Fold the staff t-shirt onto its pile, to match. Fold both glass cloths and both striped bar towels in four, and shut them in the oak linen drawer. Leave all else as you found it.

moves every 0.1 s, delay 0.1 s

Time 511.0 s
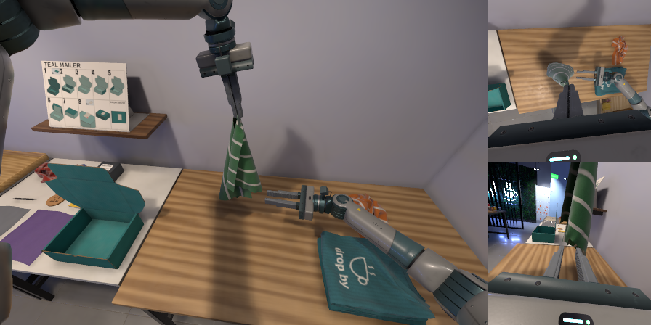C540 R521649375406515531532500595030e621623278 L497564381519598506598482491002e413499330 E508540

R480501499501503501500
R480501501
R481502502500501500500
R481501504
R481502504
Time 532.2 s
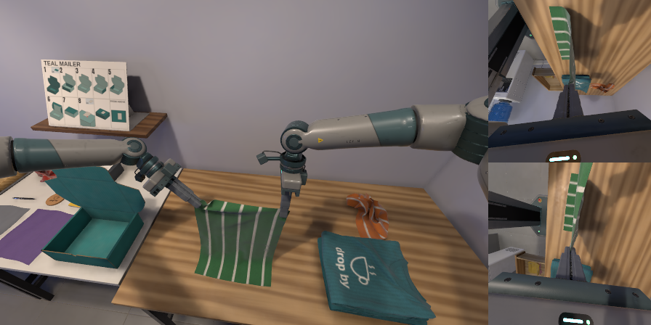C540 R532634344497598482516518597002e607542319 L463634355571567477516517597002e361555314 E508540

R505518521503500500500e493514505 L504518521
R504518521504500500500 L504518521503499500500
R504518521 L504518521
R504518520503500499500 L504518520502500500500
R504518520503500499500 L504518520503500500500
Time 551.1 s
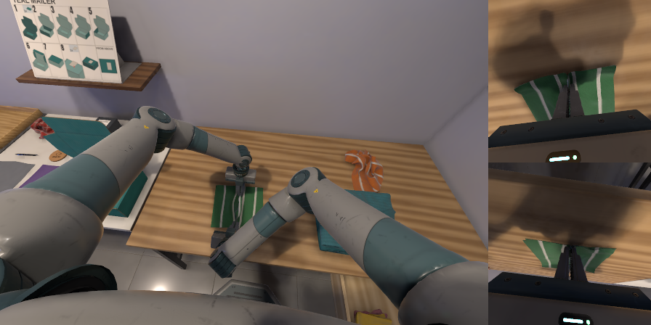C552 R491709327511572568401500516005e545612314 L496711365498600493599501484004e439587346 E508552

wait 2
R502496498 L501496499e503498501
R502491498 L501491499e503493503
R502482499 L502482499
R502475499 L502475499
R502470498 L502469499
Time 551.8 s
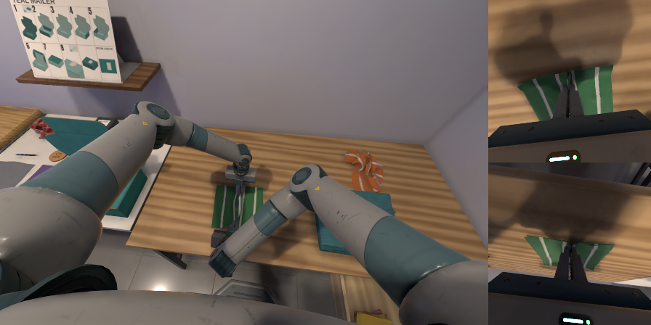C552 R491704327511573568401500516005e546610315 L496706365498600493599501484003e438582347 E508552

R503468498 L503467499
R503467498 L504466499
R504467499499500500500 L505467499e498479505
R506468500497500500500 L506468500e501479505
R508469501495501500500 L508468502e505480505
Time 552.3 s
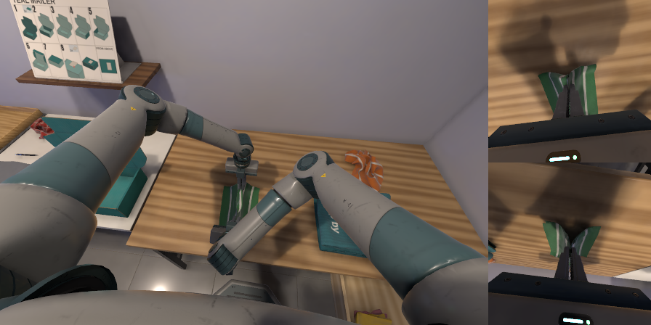C552 R493690327510574567401500516005e549601321 L498692365498600493599501484003e436572350 E508552

R511470502495501501500 L511469503
R513471504495500501500 L514469505
R515471505494500501500 L516469506
R517471506494500501500 L518470507
R518472506494500501500e530474510 L518470508
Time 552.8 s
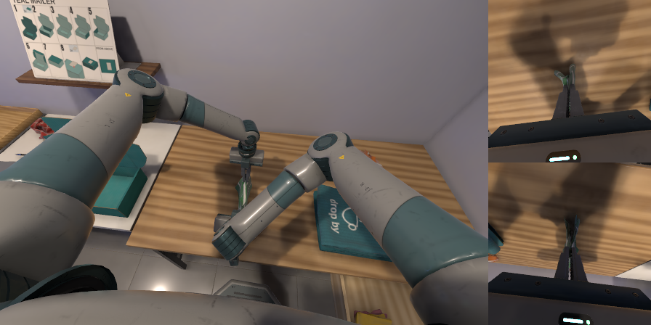C552 R498677329510579560401500516005e558589327 L504679367498600493599501484003e438564351 E508552

R518472506494500501500e532473509 L519471508
R518473506494500501500 L519472508
R518473506494500501500 L519472508
R518474505494500501500 L519473508500500500500
R518474505493500501500 L519473508e519488501
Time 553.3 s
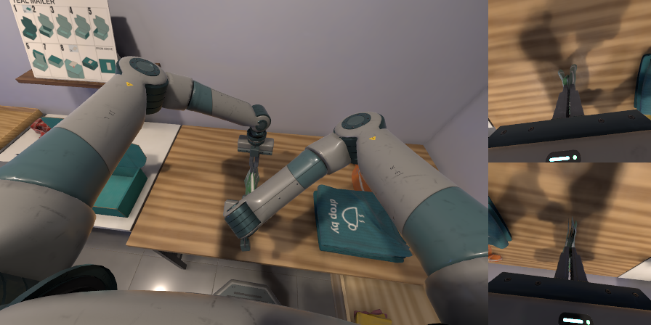C552 R506666332508584553401499516005e571577330 L512667371498600492599501484003e443558352 E508552

R519475505493500501500 L520474509
R521475505492500501500 L521474509
R521476505493500501500 L521475509
R519479503493500501500 L520478508
R515484502494500500500 L515483507
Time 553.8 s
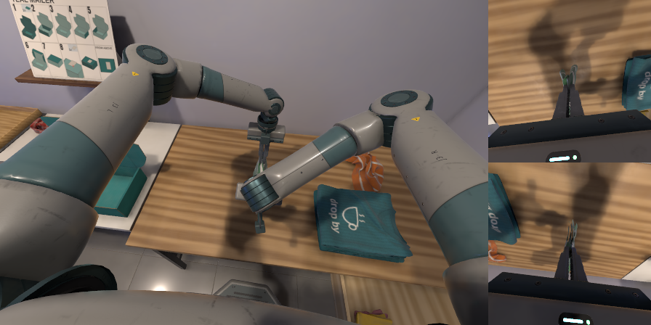C552 R515654335507589545401499516005e585564330 L521655374498600491599501484003e450552352 E508552

R510489501495500500500 L511488506
R505494499 L506493504
L502496503
hold
hold
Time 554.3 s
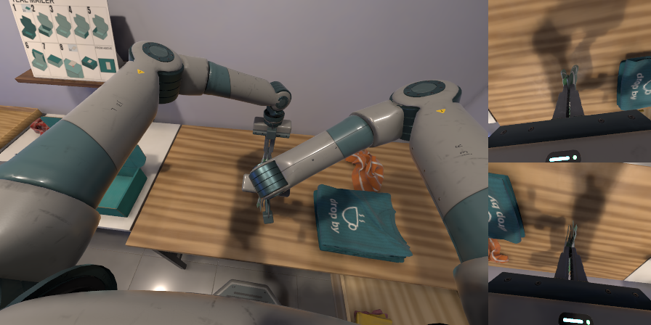C552 R518651337507591541401500516005e589560329 L524652375498600491599501484003e453552351 E508552

hold
hold
hold
hold
hold
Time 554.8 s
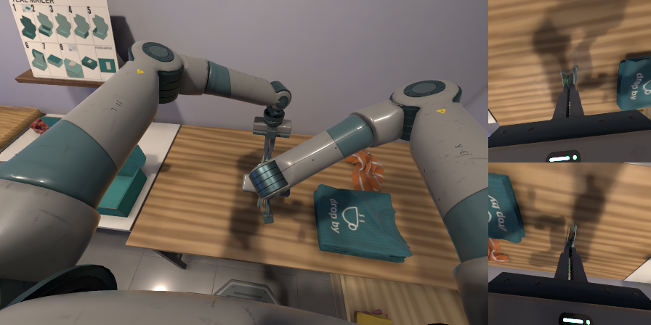C552 R518651337507591542401500516005e589560329 L524652375498600491599501484003e453552351 E508552

hold
hold
hold
hold
hold
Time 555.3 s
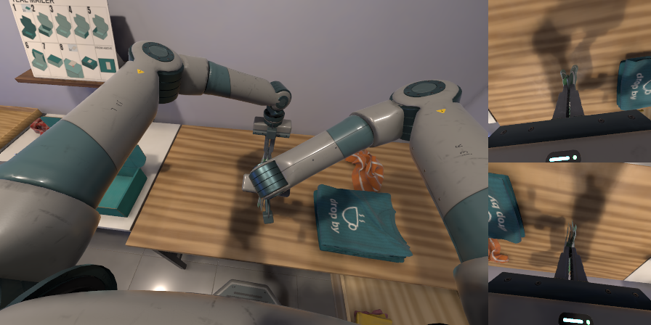C552 R518651337507591542401500516005e589560329 L524652375498600491599501484003e453552351 E508552

R503500497499498500500 L500499503501498500500
R508499498498496500500 L502498504502496500500
R516498500497493500500 L506497507502492500500
R523497503497490500500 L509496509502489500500
R529497505497487500500 L511496510502487500500
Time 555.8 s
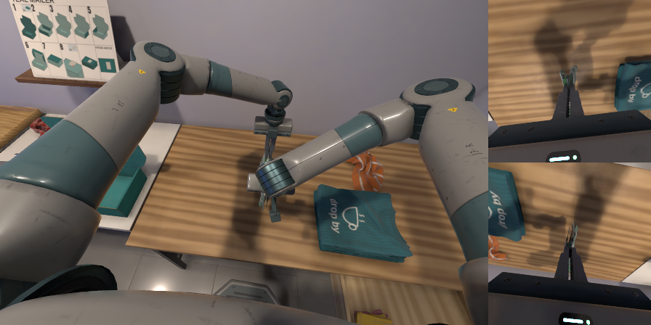C552 R523651338504591541400500509005e596558327 L526652377498600491600501492003e455552351 E508552

R533497506496485500500 L512496511502486500500
R534496507496485500500 L513495511502485501500e517500496
R534496508496485500500 L513495511502484501500e519500496
R535496508496485499500 L513495510502484500500
R535496508496484499500 L512496509503484500500
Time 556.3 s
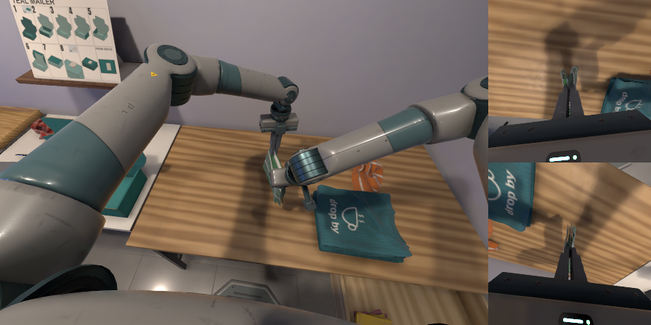C552 R537650342495593537401500487005e616549317 L532651381499600492599502514003e461552350 E508552

R535495510496484499500e532474476 L512495509502485500500
R534496510496485499500e529475477 L511495509502485500500
R534496511496485498500e529486476 L512495508502485501500
R534496511496485498500e528496475 L512496508502484501500
R534496512496485498500e529502474 L512496507502484501500
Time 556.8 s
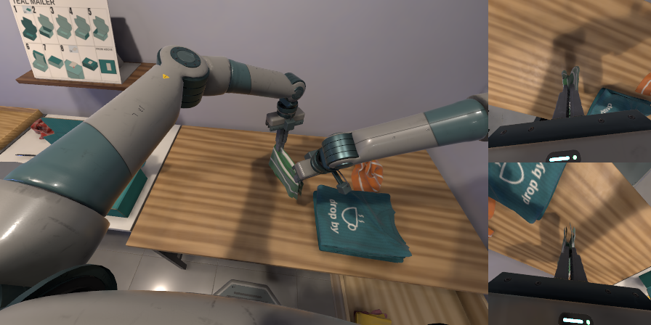C552 R552648347488595530407500464005e630542306 L538649384500600494593502536003e468553348 E508552

R534496513496485498500e523500478 L512496507502484500500
R534496513497485498500 L512495506502484500500
R533496513497485497500 L512496505502485501500
R532496513497485497500 L511496505502485501500
R529496512497486497500 L511496504502486501500
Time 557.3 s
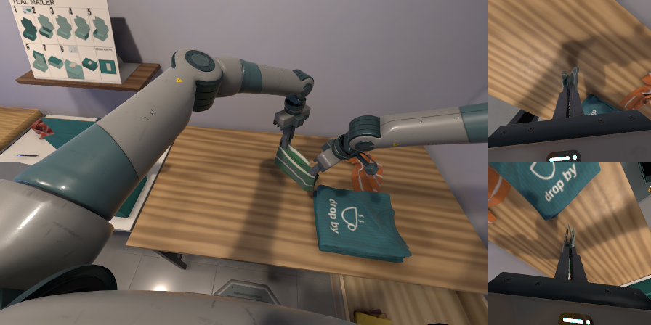C552 R566646354484596523417500444005e638540297 L545648386501600495583502556003e475554346 E508552

R523497510498489498500 L508497503502489500500
R517498506498493498500 L505498502501492500500
R510499503499496498500
L498499501
hold
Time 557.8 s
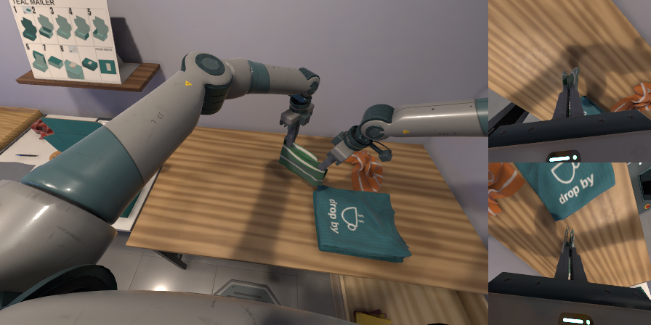C552 R573645357483597520424500435005e640538295 L548647387501600496576502565003e478554345 E508552

hold
L497499500
hold
B500499499
B499496493
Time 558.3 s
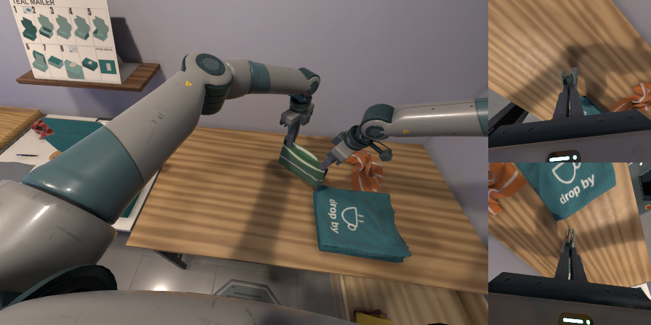C552 R573645357483597520424500435005e640538295 L548647387502600496576502565003e478554345 E508552

B497491483
B496485472
B494480461
B492475451
B491470443
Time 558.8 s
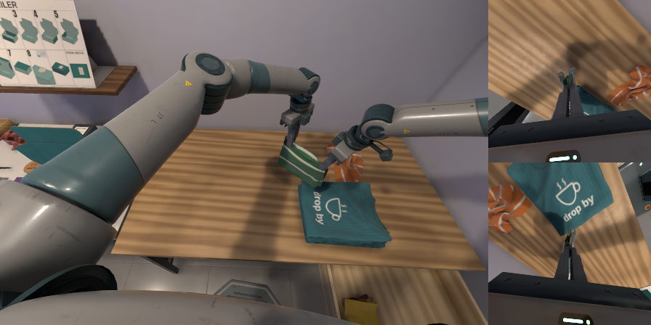C552 R573645357484597519424500435005e641538294 L549647387502600495576502565003e479554344 E508552

B490466436
B488464429
B487462425
B487460422
B487459420
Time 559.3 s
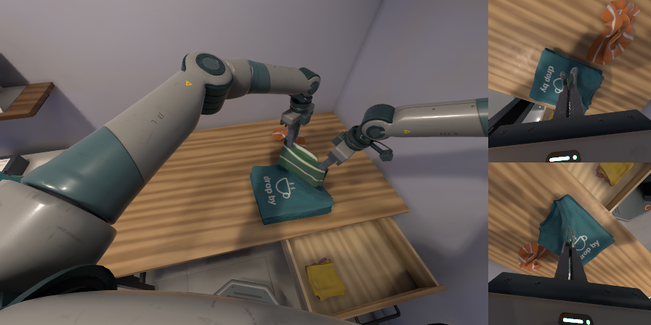C552 R573645357483597519424500435005e640538294 L548647387501600495576502565003e478554344 E508552

B487459420
B487460423
B487462427
B488465431
B490469437
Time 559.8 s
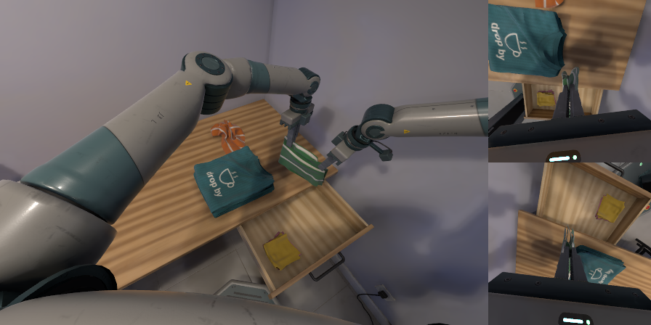C552 R572645357483597520424500435005e639538294 L548647387501600496576502565003e477554345 E508552

B491472446
L494500501501500500500 B493476455
B495482464
B497488474
B498493486
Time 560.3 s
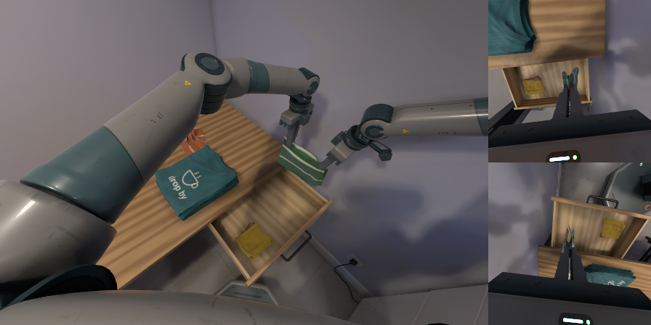C552 R572645358483597520424500435005e638538296 L547647388501600496576502565003e476554346 E508552

hold
hold
hold
hold
hold
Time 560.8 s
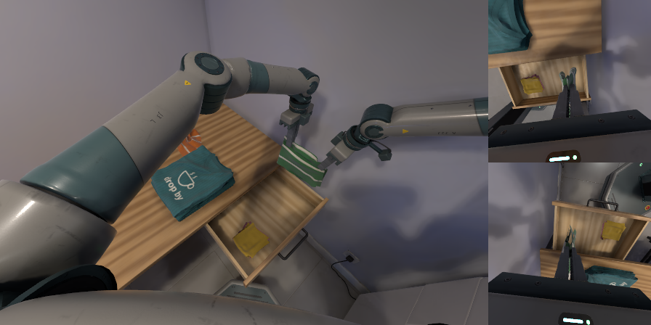C552 R573645357484597519424500435005e640538295 L548647387502600496576501565003e479554345 E508552

R500499498500500500500 L500499498500500500500
E497501
L497499499 E485505
E470511
E465513
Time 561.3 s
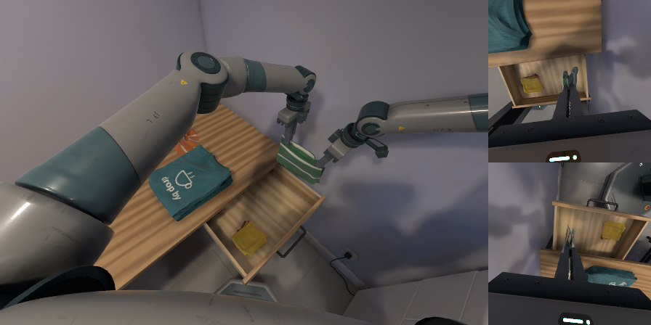C553 R566645361482597519428500431005e636538302 L540646390502600496572502569003e472554344 E505553

hold
hold
hold
hold
hold
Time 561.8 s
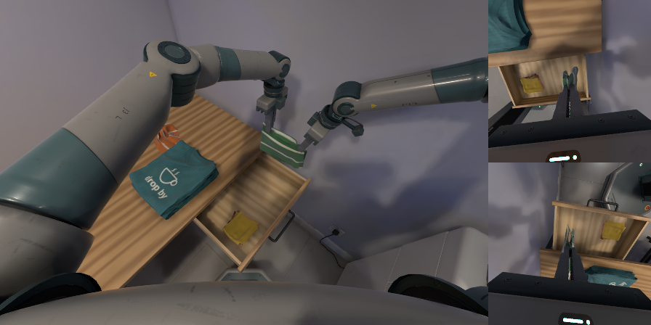C555 R555645367481597517434500425005e630538315 L526646393502600496566502575003e463553342 E500555

hold
hold
hold
hold
hold
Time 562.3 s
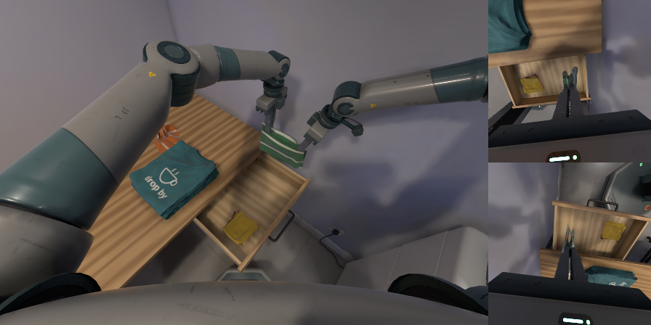C555 R555645367481597517434500425005e630538315 L526646393502600496566502575003e463553342 E500555

hold
hold
hold
R500502499e499505501 L498502498e505507499
R500507498e499510501 L498507498e505512499
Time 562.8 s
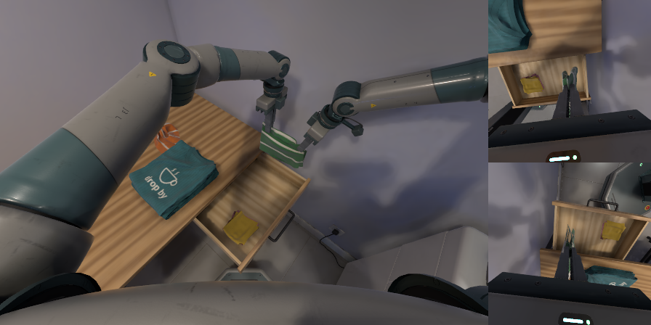C555 R555644367481597517434500425005e630538315 L526646393502600496566502575003e463553342 E500555

R500514498e499516501 L498513499e505519499
R499519498e498521502 L498519499e505524499
R499525499e498526502 L498524499e505529499
R499529499e497530503 L498529499e505533498
R499531499e498531503 L498531499e506535499
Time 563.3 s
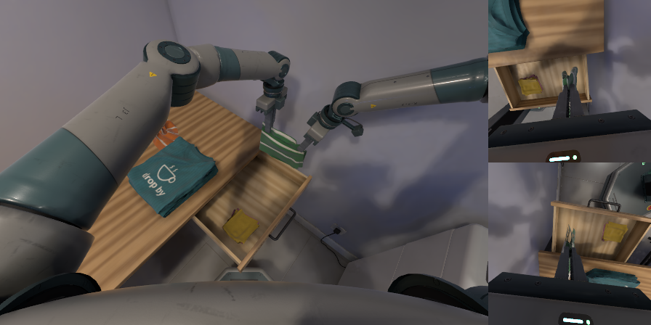C555 R555645367481597517434500425005e630538315 L526647393502600496566502575003e463554342 E500555

R499528498e498529502 L498528499e505533499
R500527498e498529502 L499527498e505532499
R500526498e499529501 L499526498e504531499
R500528498e499530502 L498527498e505532499
R499523499e498525502 L498522499e505527499
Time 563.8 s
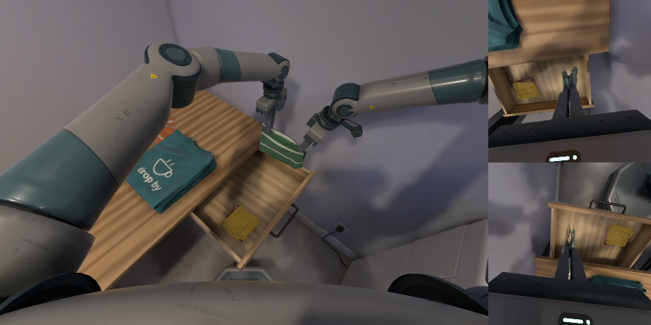C555 R555646367481597517434500425005e630539315 L526648393502600496566502575003e463555342 E500555

R499524499e498526502 L498523499e505529499
R499524499e498527502 L498524499e505530499
R500525498e499527501 L498525498e504530499
R500524498e499526501 L499524499e504529499
R500524498e499527501 L499524499e504529499
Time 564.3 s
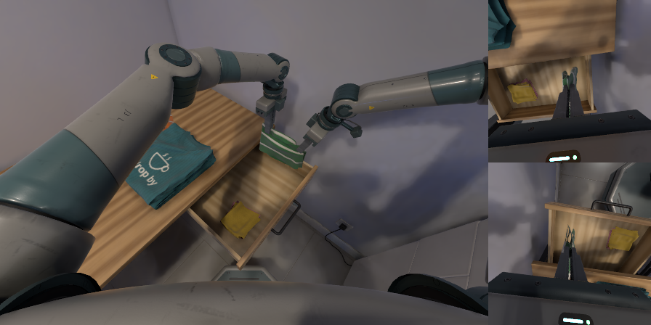C555 R555646367481597517434500425005e630539315 L526648393502600496566502575003e463555342 E500555

R499525498e498528501 L498525499e505531499
R499526499e498529502 L498526499e504531499
R499527499e498529502 L498527499e504532499
R499527499e498529502 L498527499e504532499
R500527498e499529502 L498527499e504532499
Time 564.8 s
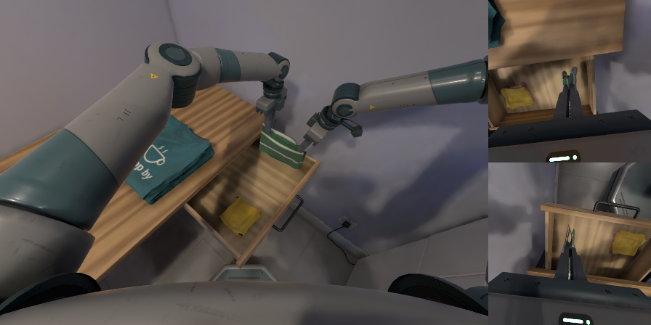C555 R555646367481597517434500425005e630538315 L526647393502600496566502575003e463554342 E500555

R500523498e499526501 L499523498e504528499
R500520498e499524501 L499520498e504526499
R499516499e499521501 L499516499e503522499
R499512499e499516501 L498511499e503518499
Re499509501 Le504511499
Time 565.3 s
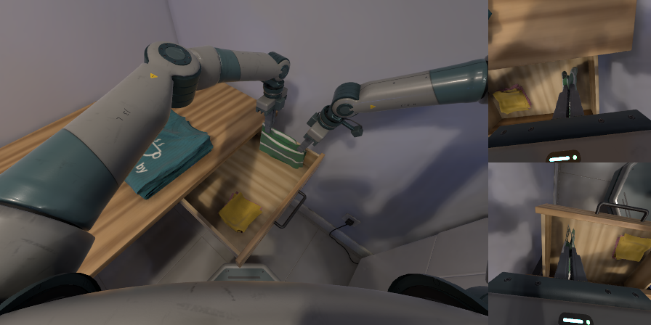C555 R555645367481597517434500425005e630538315 L526646393502600496566502575003e463554342 E500555

L498501499
hold
hold
hold
hold
hold
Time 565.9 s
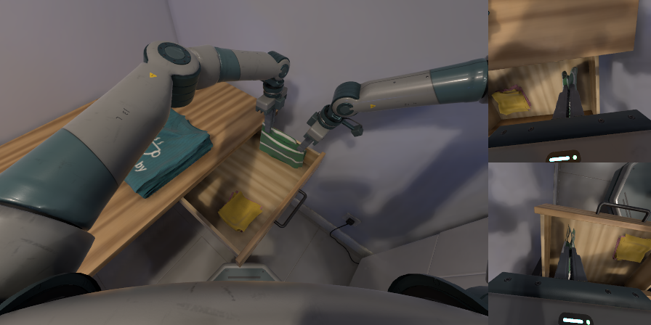C555 R555645368481597517434500425005e630538315 L526647393502600496566502575003e463554342 E500555

hold
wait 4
R501501500 L500501501
R503504503 L502503503
R505509506 L504508505
R507512508 L506511507
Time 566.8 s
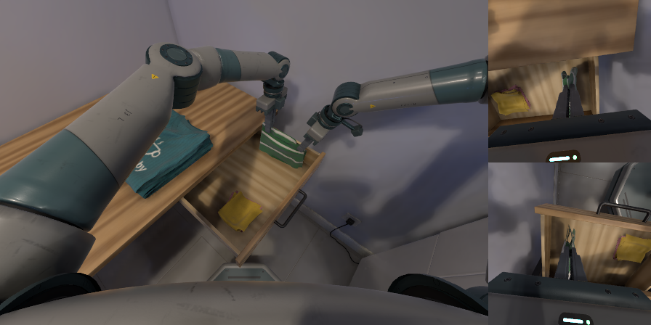C555 R556646368481597517434500425005e630539315 L527647394502600496566502575003e466556341 E500555

R507515508500501500500 L506514507501501501500
R506516508 L505514506
R504517506 L503516504
R502517504501501499500 L501515503501501500500
R500516502501501498500 L500516500502501499500
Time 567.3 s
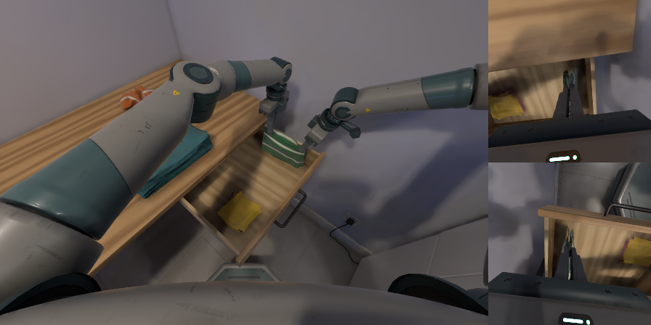C555 R558653372480597517434500425005e629544316 L530654398502600496566502575003e475565337 E500555

R499516499503501497500 L498515498503501498500
R497516496505501496500 L495516495505500496500
R494516493507501494500 L493515493507500494500
R492515491507501493500e487509509 L491514490507500493500
R490514490507500493500 L490513489507500493500e462493510
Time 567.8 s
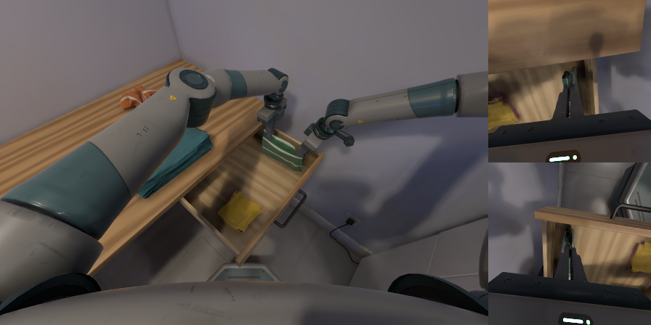C555 R557661371486596523433508426005e626548319 L529662397506600503567494574003e463565341 E500555

R490512489507500494500 L489512487507500493500
R489511487507500494500 L489510486507500494500
R489511486507501494500 L488511485506500494500
R488511486506500494500e490525506 L488510486505501494500
R488512487506500495500e493529503 L488510486505501495500
